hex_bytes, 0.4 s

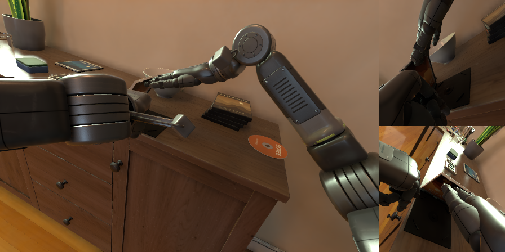R 7 185 425, -12 99 7, -86 -14 49, 30, tips 55 104 74, 27 144 97, 4 153 102, -18 145 97, -39 121 88. L -69 229 370, 0 89 46, 0 46 -89, 0, tips 21 -44 81, 18 -48 125, 6 -43 74, -10 -40 66, -22 -39 60. Camera 263, 10 47 88, 98 -21 0

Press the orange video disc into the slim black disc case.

7F9800806800800801AF68008008008008008008008008008008008008008008008F96CF9CB800800801FFF800800800800800800800800800800800800800800800
